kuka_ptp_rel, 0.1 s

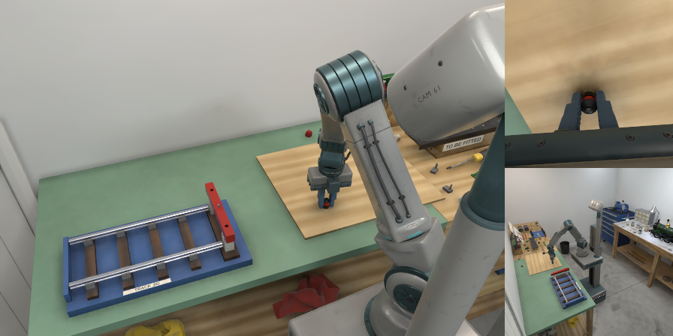R joints -28 30 -42 126 35 36 -25, 456 -51 23, 1 0 -100, -25 -97 0, 19. Torso joints 508. Camera -251 472 846, 72 -30 -63, -40 -92 -1

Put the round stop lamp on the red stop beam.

PTP_REL {A1 -1.36, A2 -1.72, A3 -1.54, A4 -0.15, A5 -2.23, A6 1.42, A7 0.87}
GRIP(0.1)
